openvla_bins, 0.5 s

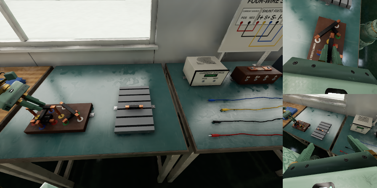R 282 -21 166, -43 -8 90, 80 -49 33, 110. L -445 55 527, 64 51 57, 6 71 -70, 15. Base. Camera 517, 0 -71 -71

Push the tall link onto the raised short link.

128 128 128 128 128 128 255 128 139 139 128 128 128 0 128 128 128
